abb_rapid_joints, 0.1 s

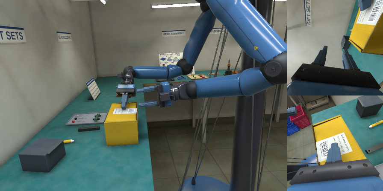R joints -27 18 77 48 -81 105, 464 167 132, -14 76 -64, 98 18 0, 0. L joints -32 -49 125 86 55 14, 324 276 217, 92 38 -9, -8 -4 -100, 50. Torso joints 753. Base. Camera 30 997 449, 35 -90 -28, -94 -35 -6
T_ROB_R: MoveAbsJ [-27.3,18.1,77.0,48.2,-80.6,104.7], vmax, fine, tool0;
T_ROB_R: g_MoveTo 0.0;
T_ROB_L: MoveAbsJ [-32.3,-49.5,124.8,86.0,54.8,14.4], vmax, fine, tool0;
T_ROB_L: g_MoveTo 49.8;
Set_torso [753.1];
Set_base [0.0,0.0,0.0];

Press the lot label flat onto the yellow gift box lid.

T_ROB_R: MoveAbsJ [-27.4,16.4,80.6,47.7,-82.2,106.5], vmax, fine, tool0;
T_ROB_R: g_MoveTo 2.8;
T_ROB_L: MoveAbsJ [-31.7,-49.4,124.8,85.9,54.2,14.3], vmax, fine, tool0;
Set_base [-0.1,-0.1,0.0];
